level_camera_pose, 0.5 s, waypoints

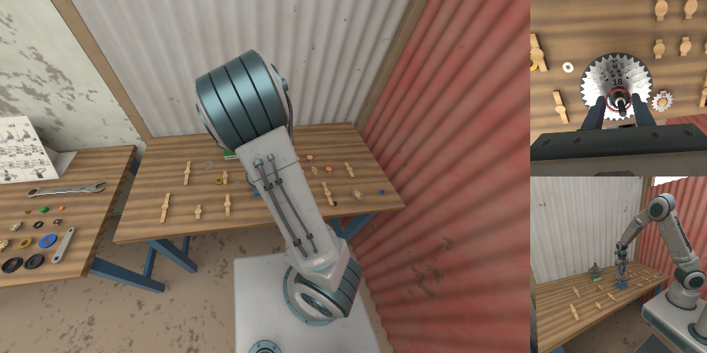R -13 582 494, 10 99 2, 99 -11 13, 41. Base. Head -7 52. Camera 730, 0 79 61, 100 0 0
R497645374510599502599489513041 B500500500 E500500

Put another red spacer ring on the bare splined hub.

R498647374507600502599493513029
